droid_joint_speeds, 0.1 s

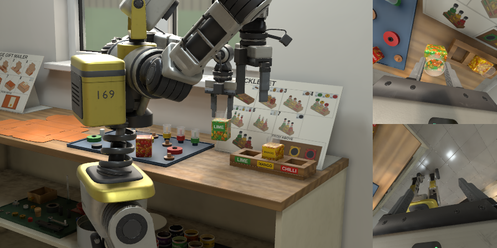R joints -18 130 48 131 -47 81 -119, 279 -197 1179, 0 0 -100, 0 -100 0, 110. L joints 103 60 -107 106 -85 83 -93, 429 285 1016, -1 0 -100, 68 -74 0, 45. Torso joints 476. Base. Camera -405 -1454 1427, 37 90 -23, 93 -37 1

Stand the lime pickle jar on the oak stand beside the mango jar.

[0.01, 0.01, 0.01, 0.00, 0.01, 0.01, 0.00, 0.00, -0.13, -0.87, 0.07, -0.78, 0.18, -0.04, -0.61, 0.64, -0.003, 0.000, 0.000, 0.00]
